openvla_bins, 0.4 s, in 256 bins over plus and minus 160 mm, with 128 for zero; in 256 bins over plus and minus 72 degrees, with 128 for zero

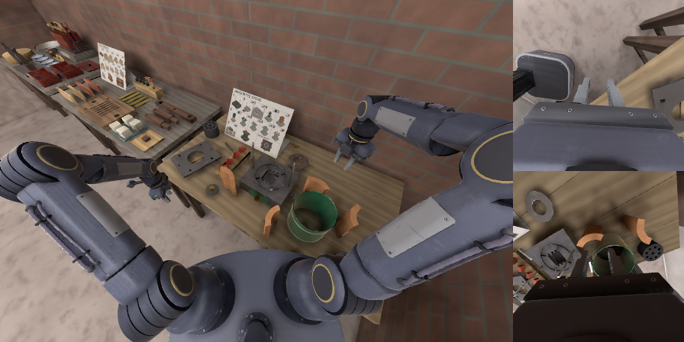R 316 -30 630, 0 60 80, 56 66 -49, 36. L -420 121 814, 0 60 80, -16 -79 59, 32. Base. Camera 1593, 0 -60 -80

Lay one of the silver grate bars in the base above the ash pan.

128 128 128 128 128 128 83 128 128 128 128 128 128 73 147 193 108
